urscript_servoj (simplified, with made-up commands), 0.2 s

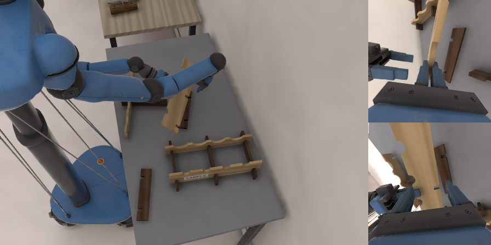R joints -3 45 50 24 -112 144, 610 -107 193, -33 36 -88, 62 -62 -48, 79. L joints -27 1 100 18 -47 68, 536 -76 164, 60 -57 -56, -41 38 -83, 12. Torso joints 816. Base. Camera 76 -939 1383, 28 47 -84, 87 -49 2
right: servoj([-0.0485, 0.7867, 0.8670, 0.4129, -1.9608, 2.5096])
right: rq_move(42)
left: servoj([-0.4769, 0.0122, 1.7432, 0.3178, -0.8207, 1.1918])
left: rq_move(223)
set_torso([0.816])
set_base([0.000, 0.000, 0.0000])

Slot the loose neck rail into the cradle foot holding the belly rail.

right: servoj([0.0047, 0.6766, 1.1074, 0.4181, -1.9938, 2.5118])
right: rq_move(58)
left: servoj([-0.4935, 0.0331, 1.7988, 0.2051, -1.0063, 1.3103])
left: rq_move(255)
set_base([0.000, 0.000, 0.0001])
